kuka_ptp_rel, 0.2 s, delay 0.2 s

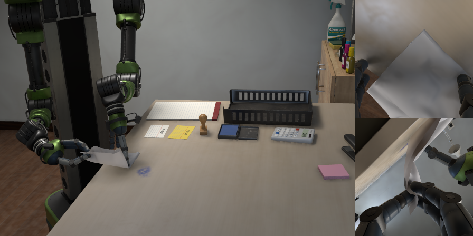R joints 23 -2 104 -135 47 70, 619 -244 72, 70 72 1, -59 57 57, 0, tips 0 -7 146, 12 3 147, -12 3 147. L joints -35 30 83 -15 -79 -156, 587 -110 19, -4 0 -100, 98 -18 -4, 126, tips 0 75 146, 12 -74 146, -12 -74 147. Torso joints 462. Camera 1964 -700 714, -80 48 -36, 53 84 -6

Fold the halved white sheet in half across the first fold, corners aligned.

R: PTP_REL {A1 0.70, A2 2.09, A3 -2.81, A4 -0.37, A5 5.30, A6 5.78}
L: PTP_REL {A1 -0.01, A2 -0.02, A3 0.05, A4 -0.01, A5 -0.02, A6 0.00}
L: SET_thumb({thumb_x 0.0, thumb_y 0.0, thumb_z -0.9})
